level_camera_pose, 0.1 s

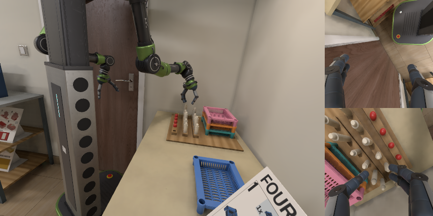R 208 267 1024, 0 100 -1, -79 1 62, 44, tips 0 -31 145, 12 30 147, -12 30 147. L -384 273 1105, 21 96 20, -68 29 -67, 126, tips 0 75 145, 12 -74 147, -12 -74 147. Base. Camera 437, 2 31 95, 100 -8 0
R552567506500600499421501562044t500500500i500500500m500500500 L404568526521596520432529433126t500500500i500500500m500500500 B500500500

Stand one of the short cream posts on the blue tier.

R552575516500600500423500564044i500501500m500501500
